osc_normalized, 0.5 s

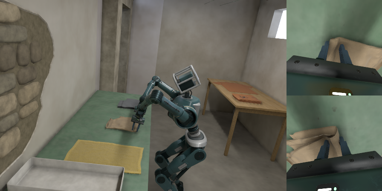R 435 -120 18, 18 0 -98, -98 0 -18, 31. L 436 95 18, 18 1 -98, 98 1 18, 31. Base. Camera 351 1720 866, 3 -95 -31, -99 -6 10

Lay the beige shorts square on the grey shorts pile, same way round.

[0.047, -0.001, 0.001, 0.002, -0.006, 0.000, 0.69, 0.042, -0.001, 0.002, -0.004, -0.008, 0.000, 0.68, 0.000, 0.000, 0.000]
